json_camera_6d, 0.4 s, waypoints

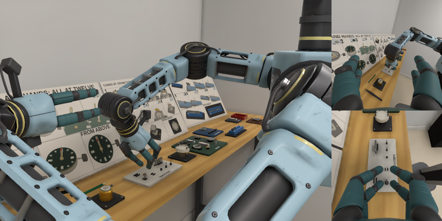R -55 145 886, 32 70 64, 83 12 -55, 13, tips 19 -15 131, 19 15 131, -19 15 131, -19 -15 131. L -197 -4 567, 21 -13 97, 96 -16 -23, 112, tips 19 66 131, 19 -66 131, -19 -66 131, -19 66 131. Base. Camera 397, 1 -98 -21
{"right": {"position": [-0.055, 0.145, 0.886], "rotation": [0.465, -0.703, 0.538, 0.825, 0.125, -0.551], "gripper": 0.013, "thumb": [0.019, -0.015, 0.131], "index": [0.019, 0.015, 0.131], "middle": [-0.019, 0.015, 0.131], "ring": [-0.019, -0.015, 0.131]}, "left": {"position": [-0.197, -0.004, 0.567], "rotation": [-0.183, -0.979, -0.094, 0.961, -0.158, -0.227], "gripper": 0.112, "thumb": [0.019, 0.066, 0.131], "index": [0.019, -0.066, 0.131], "middle": [-0.019, -0.066, 0.131], "ring": [-0.019, 0.066, 0.131]}, "base": [0.000, 0.000, 0.000]}

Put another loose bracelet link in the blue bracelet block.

{"right": {"position": [-0.055, 0.171, 0.893], "rotation": [0.467, -0.699, 0.542, 0.827, 0.128, -0.548], "gripper": 0.013, "thumb": [0.019, -0.015, 0.131], "index": [0.019, 0.015, 0.131], "middle": [-0.019, 0.015, 0.131], "ring": [-0.019, -0.015, 0.131]}, "left": {"position": [-0.197, -0.004, 0.567], "rotation": [-0.183, -0.979, -0.093, 0.961, -0.158, -0.227], "gripper": 0.112, "thumb": [0.019, 0.066, 0.131], "index": [0.019, -0.066, 0.131], "middle": [-0.019, -0.066, 0.131], "ring": [-0.019, 0.066, 0.131]}, "base": [0.000, 0.000, 0.000]}
